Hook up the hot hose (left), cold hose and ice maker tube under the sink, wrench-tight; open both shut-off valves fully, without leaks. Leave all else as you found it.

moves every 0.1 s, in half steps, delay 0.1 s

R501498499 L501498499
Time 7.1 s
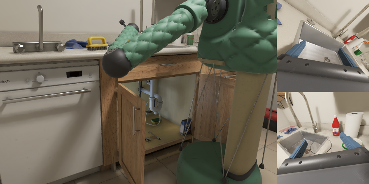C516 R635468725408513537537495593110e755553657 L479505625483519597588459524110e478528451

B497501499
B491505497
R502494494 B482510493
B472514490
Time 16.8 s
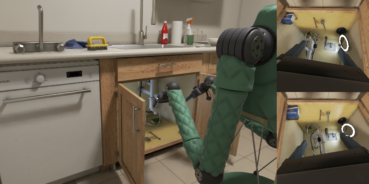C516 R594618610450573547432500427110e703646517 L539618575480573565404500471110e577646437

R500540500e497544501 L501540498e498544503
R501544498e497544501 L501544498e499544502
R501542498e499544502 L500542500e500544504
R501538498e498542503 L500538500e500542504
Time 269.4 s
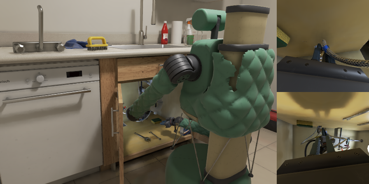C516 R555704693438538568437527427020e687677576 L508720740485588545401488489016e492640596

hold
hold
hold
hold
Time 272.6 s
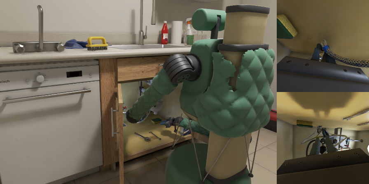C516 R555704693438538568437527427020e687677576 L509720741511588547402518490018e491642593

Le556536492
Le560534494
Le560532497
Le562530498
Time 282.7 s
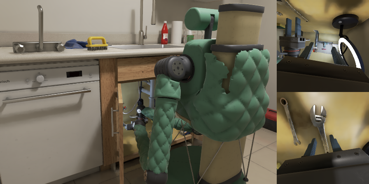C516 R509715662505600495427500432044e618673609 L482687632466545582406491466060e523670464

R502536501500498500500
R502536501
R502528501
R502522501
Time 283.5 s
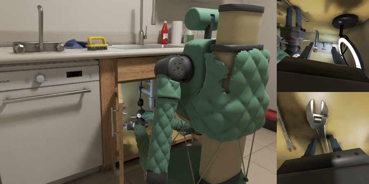C516 R509726663505600495427500431044e618674608 L482687632466545582406491466060e523670464

R500500500500500500460
R500500500500500500460
R500500500500500500460
hold
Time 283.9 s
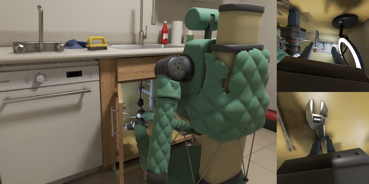C516 R509726663505600495427500431021e618674608 L482687632466545582406491466060e523670464

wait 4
R502478501
R500452500502498501500
R492420502505498503500
R482402506509498508500
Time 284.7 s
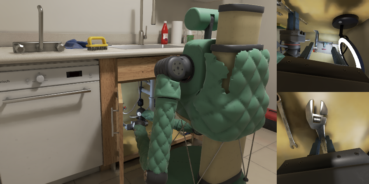C516 R509720663505600496428500431021e618674609 L482687632466545582406491466060e523670464

R470396510515494514500
R459400513520492517500
R454400514525490517500
R450400517526490518500
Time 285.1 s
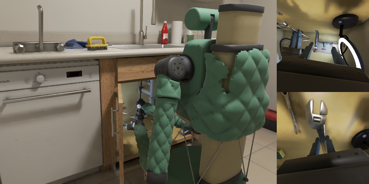C516 R502700665495600507431502428021e618673611 L482687632466545582406491466060e523670464

R447404522526490518500
R445410525526490515500
R438414533525490513500
R433420537526490511500
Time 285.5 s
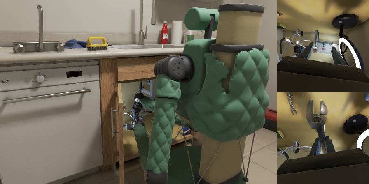C516 R491681670482595525436508424021e614670617 L482687632466545582406491466060e523670464

R430424542525490508500
R428428545525488506500
R429430548525490506500
R430432546525490506500
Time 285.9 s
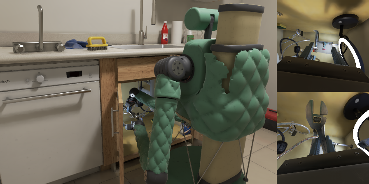C516 R476666679475588540441519421021e604664626 L482687632466545582406491466060e523670464

R445444537520492505500e465466542
R460458527514494504500
R479474515508496502500
R491488506
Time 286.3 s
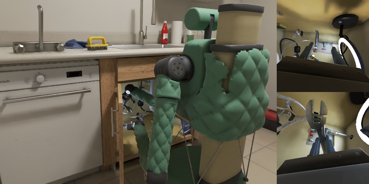C516 R465656686470582549444527421021e597657635 L482687632466545582406491466060e523670464

hold
hold
R501494498
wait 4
Re489510475
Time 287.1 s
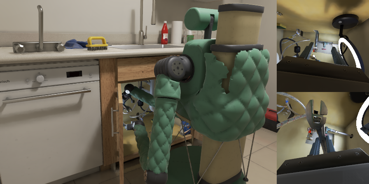C516 R464656686470581550445527421021e596656635 L482687632466545582406491466060e523670464

Re480518448
R501496498502500501500e473520432
Re473516432
Re479510450
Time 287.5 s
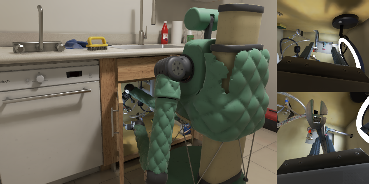C516 R464656686469581550445527421021e592659627 L482687632466545582406491466060e523670464

hold
hold
R503496499500500500500
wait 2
R487492506509496505500
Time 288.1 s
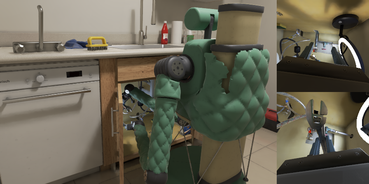C516 R464656686469581550445528421021e590661620 L482687632466545582406491466060e523670464

R473488514518492509500
R460484523528488515500
R451482527535484519500
R446484531540484519500
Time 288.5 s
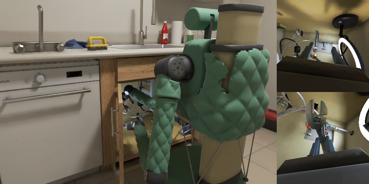C516 R459655689462573557447533422021e591660623 L482687632466545582406491466060e523670464

R446482528541482520500
R447482526540482519500
R450484528544484517500
R459490525544490508500
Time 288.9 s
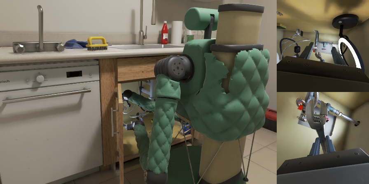C516 R448652695446548569450548428021e594659628 L482687632466545582406491466060e523670464

R468496523547496500500
R478502522546502493500
R486508520545508487500
R492512516543512484500e479486508
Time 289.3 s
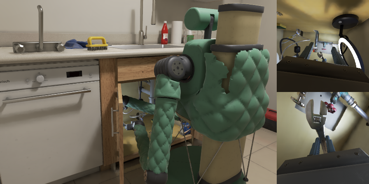C516 R440652700443524578452568444021e593657631 L482687632466545582406491466060e523670464

R494516513541512483500
R498524515538510479500
R502532513536508475500
R504540509528506473500
